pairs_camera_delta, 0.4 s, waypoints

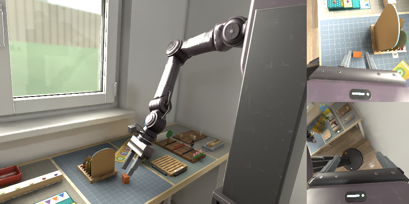R 737 -71 654, -39 69 60, 91 19 37, 110. L -99 258 775, -52 85 -10, -55 -24 80, 39. Base. Camera 486, 9 -97 -23

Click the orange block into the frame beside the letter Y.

R: position x=+0 y=+0 z=+0 | L: position x=-1 y=+20 z=+5 | base forward=+0 left=+0 turn_left=+0.0
